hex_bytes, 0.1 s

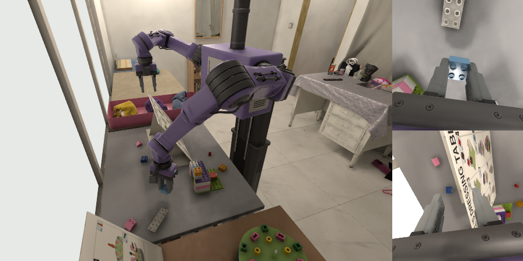R -233 324 914, 0 100 0, 97 0 24, 47. L -122 602 535, 0 100 0, -92 0 39, 30. Base. Camera 667, 0 53 85, 100 0 0

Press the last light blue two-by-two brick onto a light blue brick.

8008008008008008007EE7CC7E07598127F376DFF1800800800
